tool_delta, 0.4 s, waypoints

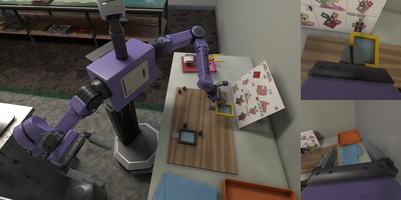R -175 491 171, 88 36 -31, -32 -3 -95, 94. L 422 872 674, 66 73 -16, -23 0 -97, 12. Base. Camera 986, -4 77 63, 100 5 0

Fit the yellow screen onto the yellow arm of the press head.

R500500500500500500500 L508337487504500496488 B500500500
